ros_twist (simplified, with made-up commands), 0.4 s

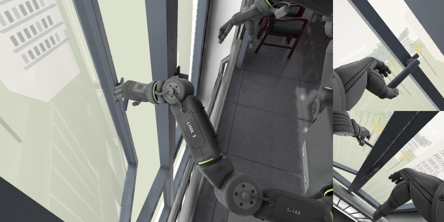R 467 -146 1617, 0 0 -100, 100 0 0, 81, tips 13 -10 103, 18 89 104, 3 90 105, -11 90 102, -24 88 86. L 752 106 1499, 54 -3 -84, -84 -9 -53, 41, tips 13 -12 105, 18 -66 106, 3 -65 105, -10 -66 102, -23 -68 92. Camera 452 501 1957, 26 -63 -74, -93 -36 -2

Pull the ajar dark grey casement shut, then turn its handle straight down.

right_twist: {linear: {x: 0.001, y: 0.000, z: 0.000}, angular: {x: 0.00, y: 0.00, z: 0.00}}
right_gripper: {position: 0.081}
right_thumb: {thumb_x: 0.000, thumb_y: 0.000, thumb_z: 0.000}
right_index: {index_x: 0.000, index_y: 0.000, index_z: 0.000}
right_middle: {middle_x: 0.000, middle_y: 0.000, middle_z: 0.000}
right_ring: {ring_x: 0.000, ring_y: 0.000, ring_z: 0.000}
right_little: {little_x: 0.000, little_y: 0.000, little_z: 0.000}
left_twist: {linear: {x: 0.069, y: -0.001, z: -0.109}, angular: {x: 0.00, y: 0.00, z: 0.00}}
left_gripper: {position: 0.026}
left_thumb: {thumb_x: 0.000, thumb_y: -0.012, thumb_z: 0.000}
left_index: {index_x: 0.000, index_y: 0.019, index_z: 0.000}
left_middle: {middle_x: 0.000, middle_y: 0.016, middle_z: 0.000}
left_ring: {ring_x: 0.000, ring_y: 0.016, ring_z: 0.000}
left_little: {little_x: 0.001, little_y: 0.012, little_z: 0.000}
